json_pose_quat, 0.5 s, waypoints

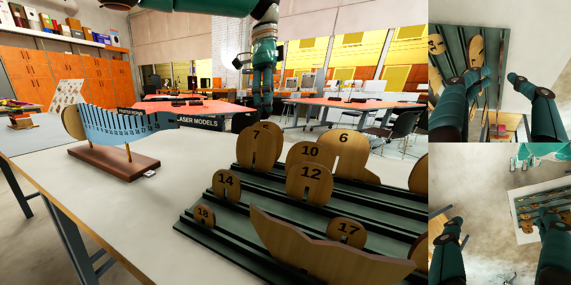R 292 -329 1332, 0 0 -100, 0 100 0, 126, tips 0 -75 146, 12 74 147, -12 74 147. L 583 236 1011, -1 -15 -99, 98 20 -4, 26, tips 0 22 146, 12 -21 147, -12 -21 147. Base. Head 41 20. Camera 178 61 1064, 71 62 -34, 66 -75 0
{"right": {"position": [0.292, -0.329, 1.332], "rotation": [0.002, 0.000, 1.000, -0.001], "gripper": 0.126, "thumb": [0.000, -0.075, 0.146], "index": [0.012, 0.074, 0.147], "middle": [-0.012, 0.074, 0.147]}, "left": {"position": [0.583, 0.236, 1.011], "rotation": [0.043, 0.630, 0.773, -0.064], "gripper": 0.026, "thumb": [0.000, 0.022, 0.146], "index": [0.012, -0.021, 0.147], "middle": [-0.012, -0.021, 0.147]}, "base": [0.000, 0.000, 0.000], "head": [0.719, 0.349]}

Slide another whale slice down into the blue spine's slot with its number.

{"right": {"position": [0.291, -0.329, 1.333], "rotation": [0.001, 0.000, 1.000, 0.000]}, "left": {"position": [0.585, 0.234, 1.007], "rotation": [0.045, 0.629, 0.773, -0.063]}, "head": [0.705, 0.348]}
